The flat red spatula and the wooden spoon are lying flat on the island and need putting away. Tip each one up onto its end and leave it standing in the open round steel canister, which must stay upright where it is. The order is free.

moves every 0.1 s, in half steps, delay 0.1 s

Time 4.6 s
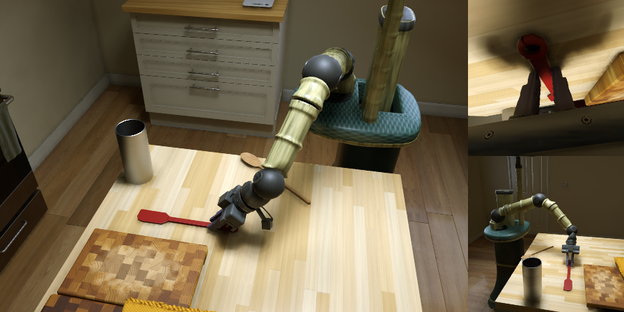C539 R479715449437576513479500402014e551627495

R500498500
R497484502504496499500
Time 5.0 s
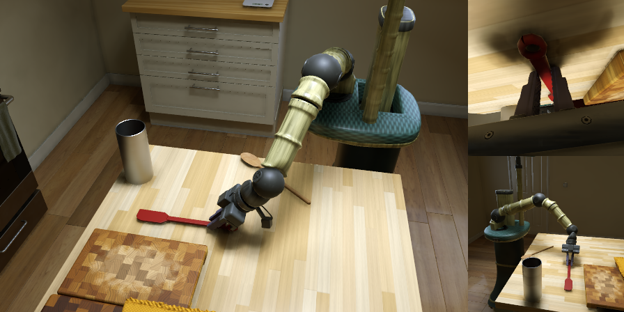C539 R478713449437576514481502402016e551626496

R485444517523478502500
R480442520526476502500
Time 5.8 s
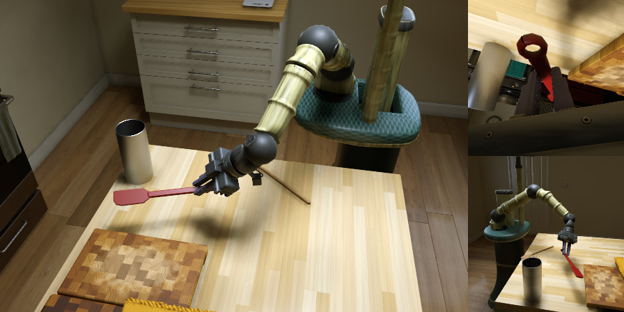C539 R469688458429569516517539409016e549611505

R473440525526474502500e496468527
R473440525527476501500e494468528
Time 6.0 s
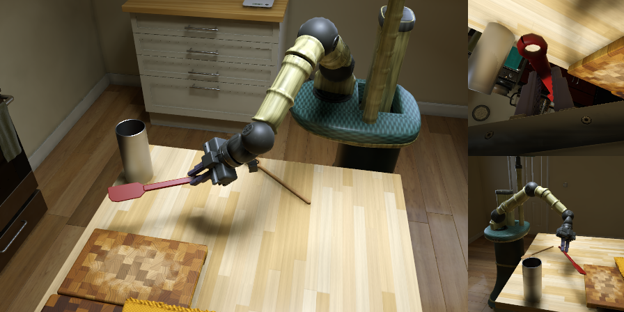C539 R466681461427567516526548416016e549608508

R473440525527476501500e494470528
R473442525527474504500
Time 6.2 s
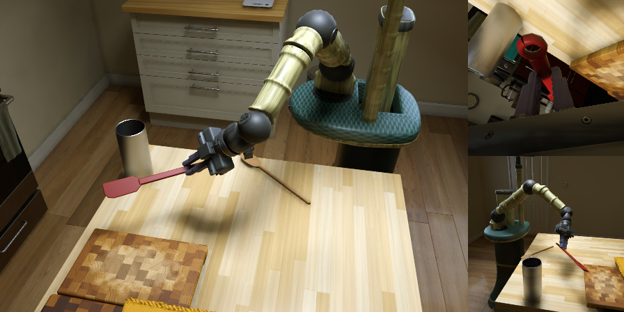C539 R463675463426565516533556424016e548604511

R474444522527474504500
R474444522526474502500
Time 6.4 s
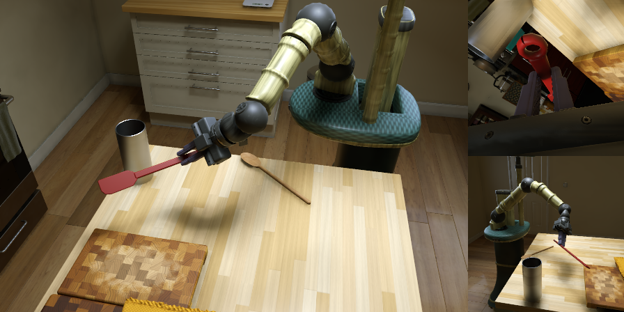C539 R460668466424563515540564434016e548601514

R475446524526474502500
R475446524526474502500
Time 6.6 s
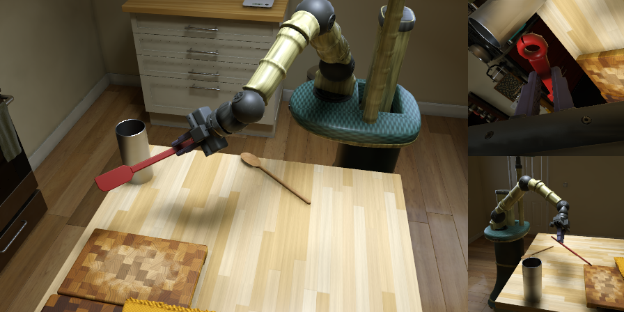C539 R457662469422561513545570445016e547598518

R476446521526474502500
R476448521526474502500
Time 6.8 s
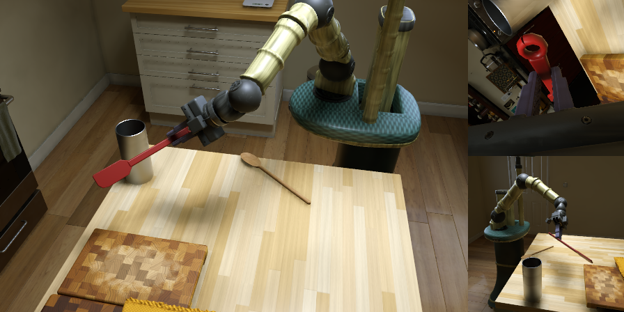C539 R454657471420559511550575457016e546595521

R476448521526474502500
R476450521526474502500
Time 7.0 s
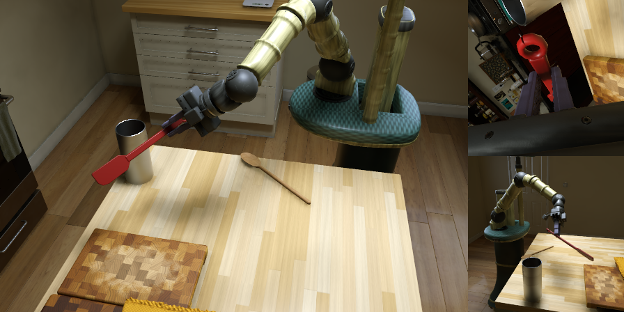C539 R452651473419558509553579470016e546592525

R477452520526474502500
R477452520527474504500
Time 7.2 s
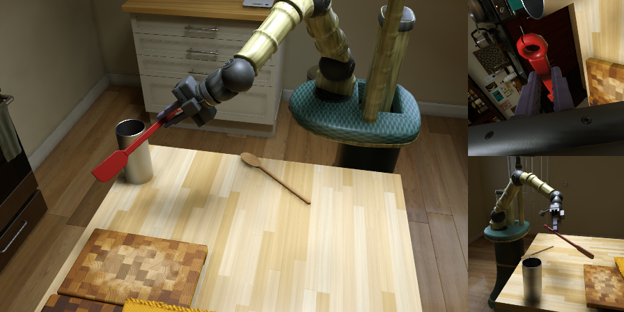C539 R449646476418557507555582484016e545590528

R477454520527474504500
R477456520526474502500
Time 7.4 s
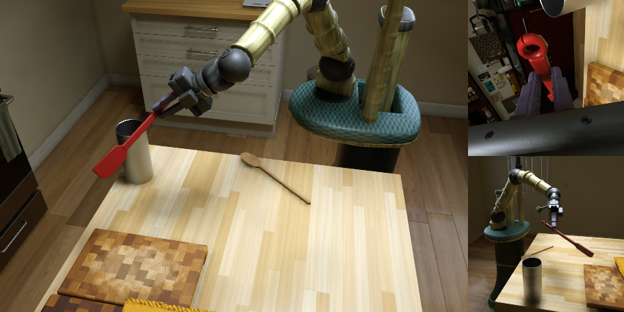C539 R447641478417555504555583498016e545588532

R478456522526474502500
R479456519526474502500
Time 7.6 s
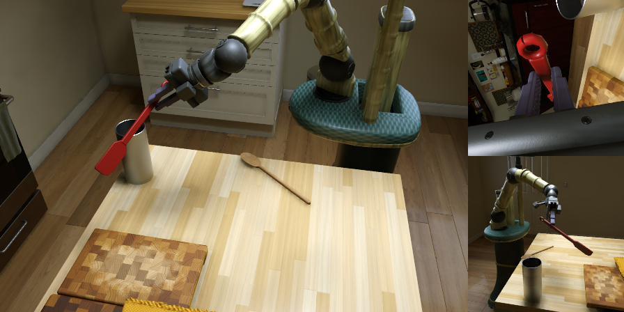C539 R444636480416555502554583511016e544586535

R479460519527474501500
R481462518527474504500e497490521
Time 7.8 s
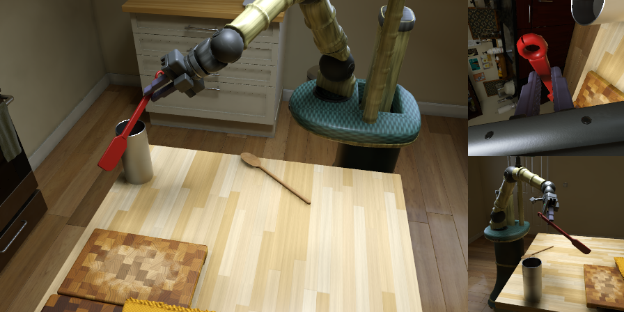C539 R442631482416554499552581525016e543584539

R481462518527474504500e499490520
R482464517526474502500
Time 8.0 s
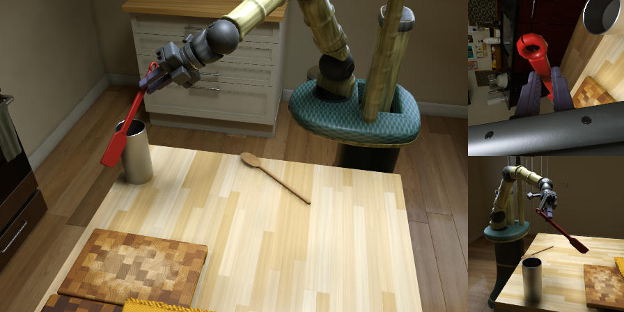C539 R439628484416554496548579539016e543583541

R482466517526474502500
R479468519526474502500
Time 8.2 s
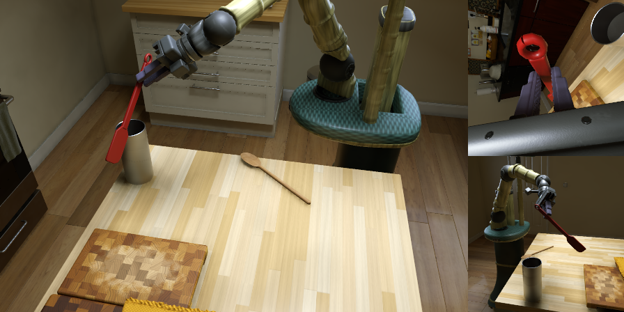C539 R438624486416554493543574551016e542582544

R479470519526474502500
R481472518527476504500
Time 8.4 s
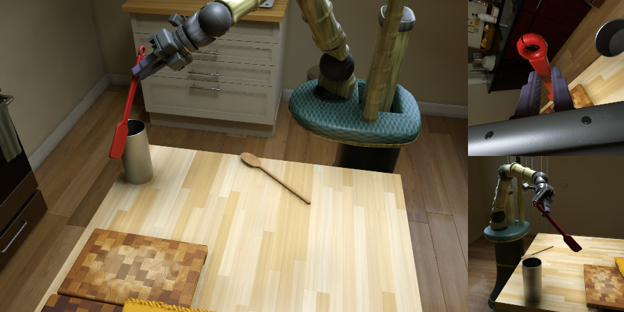C539 R435620488417554490537569562016e541582547

R482474517527474504500
R482476517527474501500
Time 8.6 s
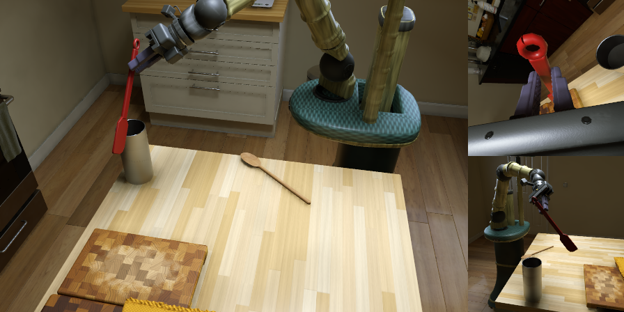C539 R433618490417554488530562572016e540581550

R484476515527474501500
R484480515526474502500
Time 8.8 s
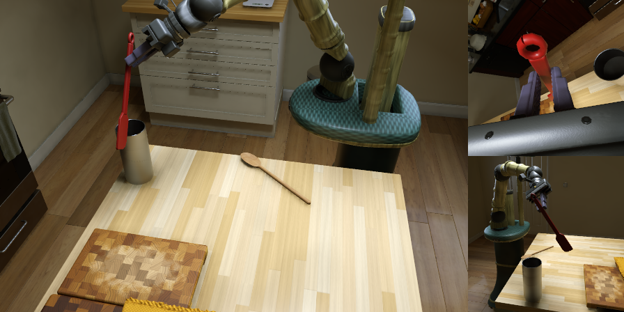C539 R431615492418556485522554581016e538581552

R486484514524476503500
R491490508514486503500
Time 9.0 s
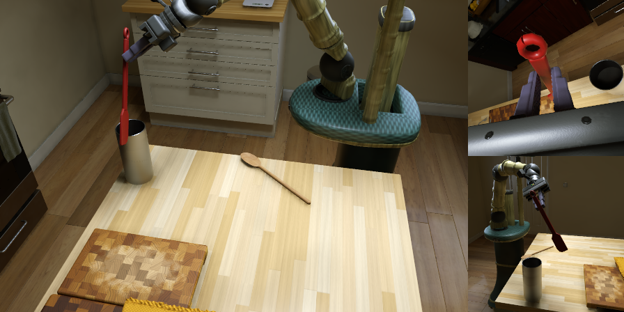C539 R429613493420557483514546588016e536582555

R498496501
R502498499500500500500
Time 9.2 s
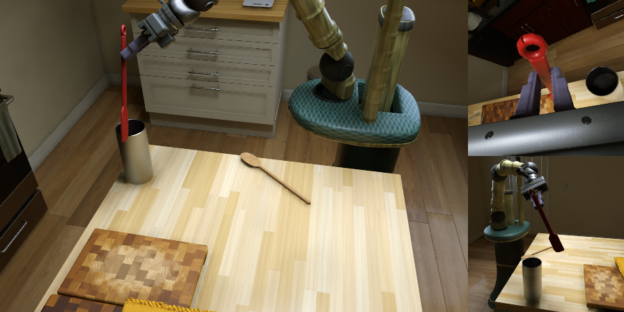C539 R429612494420557482510543590016e535582556

hold
hold
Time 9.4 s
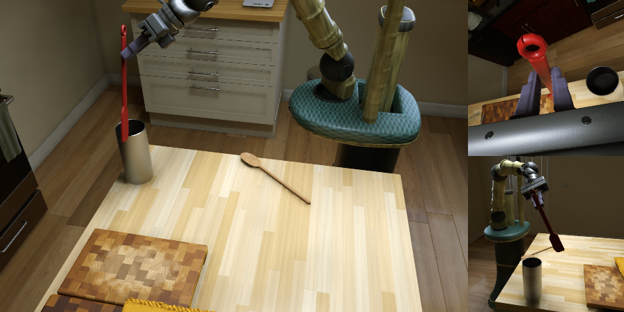C539 R429612494420557482510543590016e535582556

R493494507513490501500
R487490513523478502500
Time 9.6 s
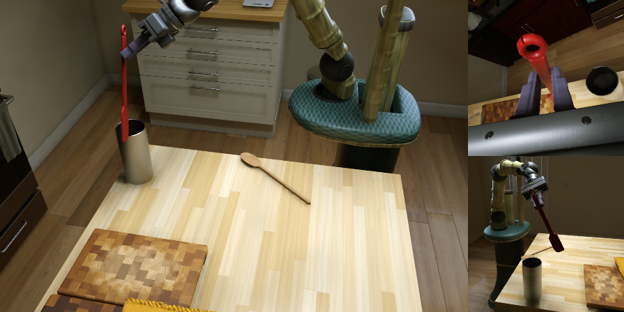C539 R429612494420557482509542590016e535582556

R482490517526474502500
R482490517526474502500
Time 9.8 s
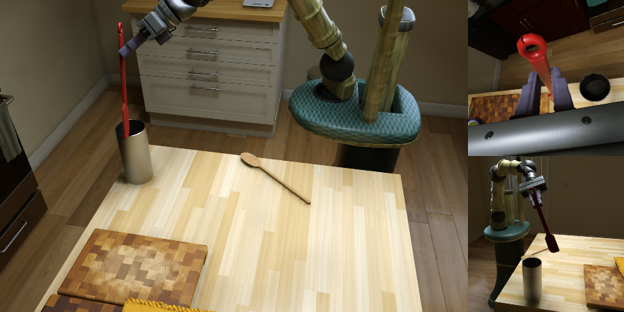C539 R427611496422559480500532595016e533583558

R486496514526474502500
R484498515526474502500
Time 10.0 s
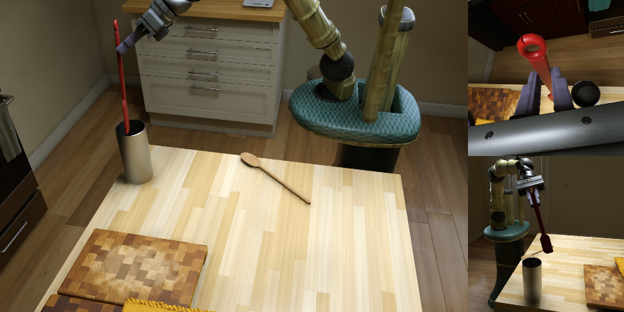C539 R425610497423560478490523597016e530584560

R485500517526476502500
R487504516524478503500
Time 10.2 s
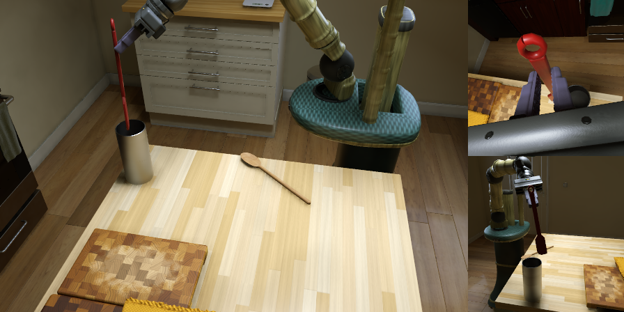C539 R423610499425562477481513597016e528585562

R491504511518482502500
R493504507513488501500
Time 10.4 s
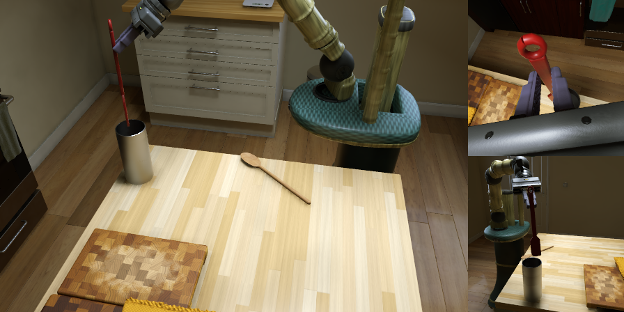C539 R422611501426563476473504596016e526586563

R495502503507494500500
R498500501
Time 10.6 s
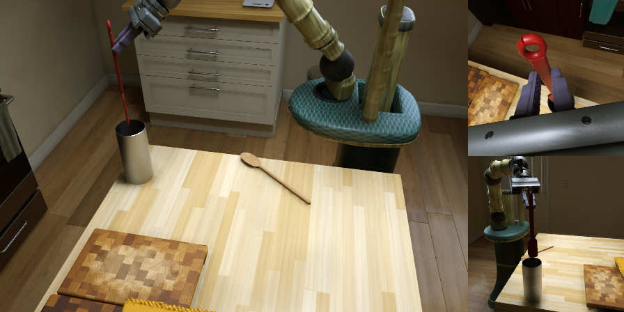C539 R421611501427564476469500595016e524587564

hold
hold
hold
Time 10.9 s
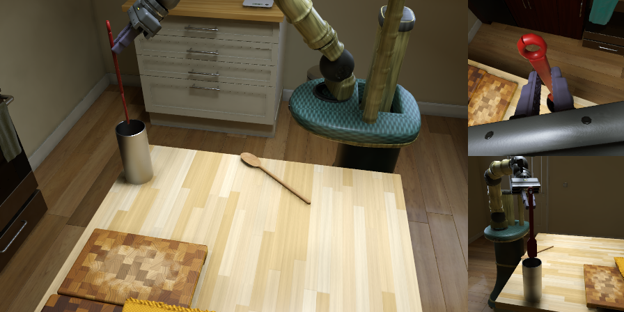C539 R421611501428565476469500595016e524587564

R499518498e505496497
R496540498501500502500e505498497
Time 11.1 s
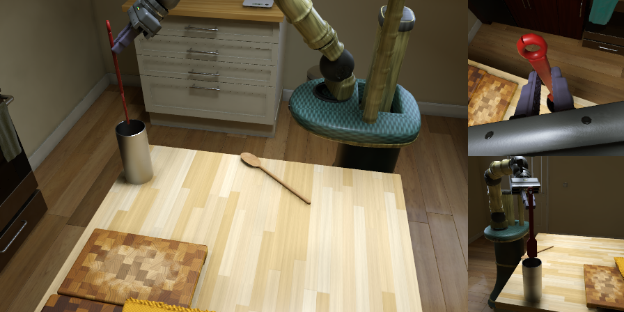C539 R421612501427565476469500595016e524587564

R496556498e503500501
R496566498e498500501
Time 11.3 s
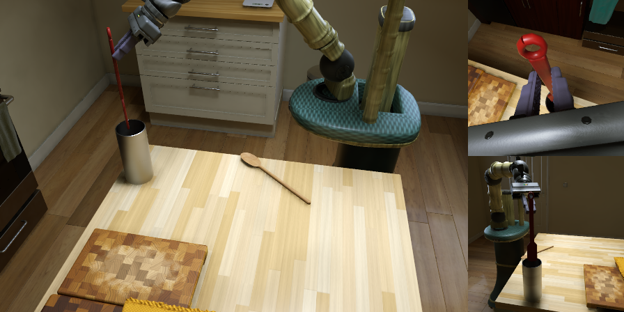C539 R420617501427564476469499595016e524587563

R496580498e494502499
R496590498501500497500e488510493
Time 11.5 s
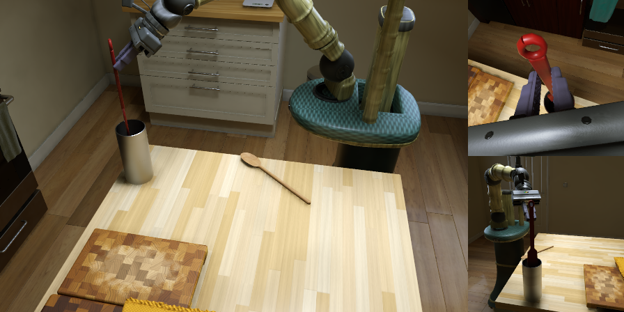C539 R420625501427564476469499595016e524587564

R489594495503500493500e478522488
R484594494504500492500e468530485
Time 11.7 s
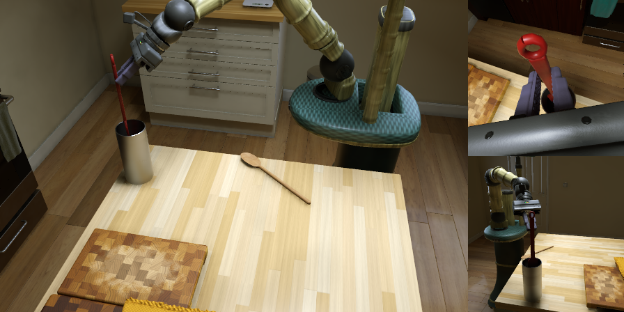C539 R419635501428565477469499595016e523588563

R481592496503500491500e464534485
R484586494502500492500e467536486
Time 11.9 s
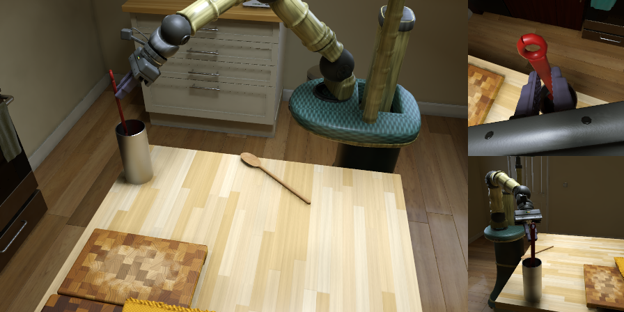C539 R417646500430568478469499595016e520591561

R488568496501500494500e475530488
R493552497
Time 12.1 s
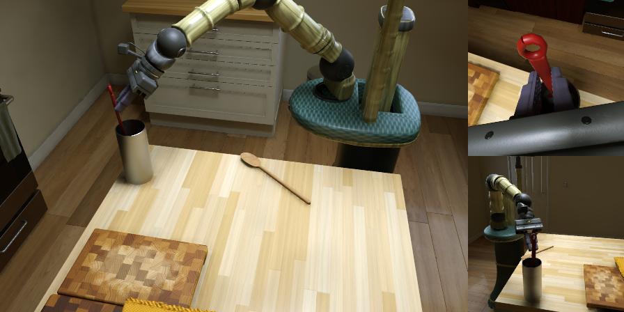C539 R415655499432570478469499595016e516595560

R497534499501500497500
R500524500
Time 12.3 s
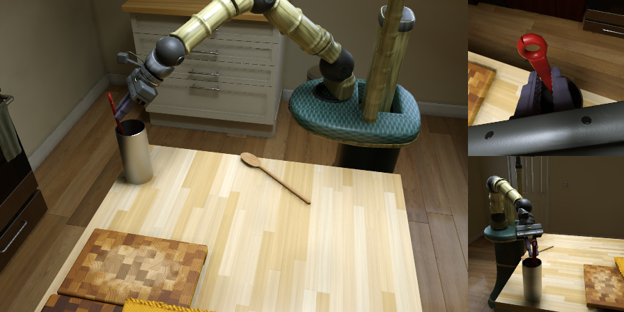C539 R414660499433571478469499595016e514598558

R500510500
hold
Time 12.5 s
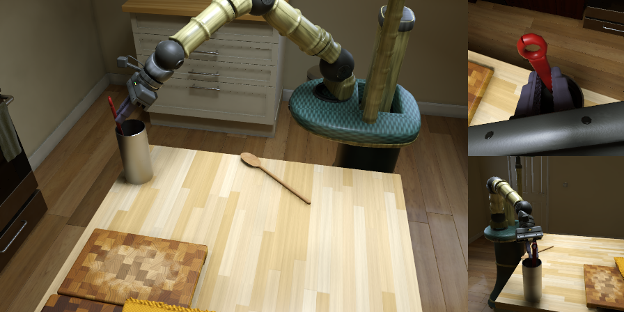C539 R414662499433571479469499595016e513599558

hold
hold
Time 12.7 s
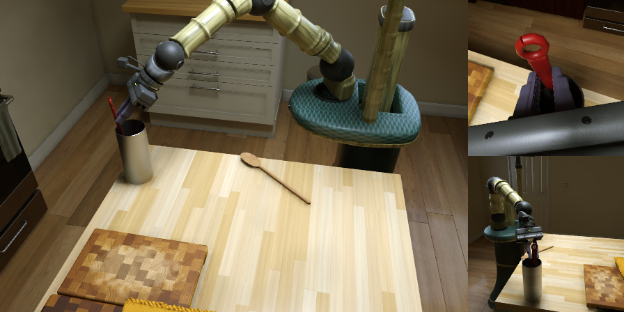C539 R414662499433571479469499595018e513599558

hold
hold
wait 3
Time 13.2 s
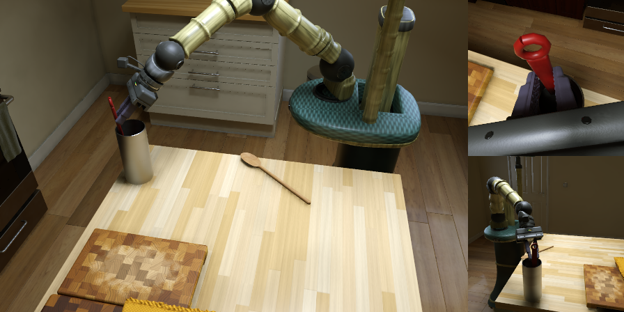C539 R414662499433571479469499595020e513599558

R500498500500500500525
hold
hold
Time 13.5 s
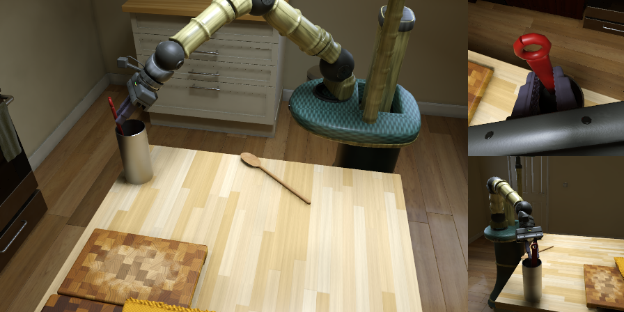C539 R414662499433571479469499595024e513599558

R501500502
R512492504
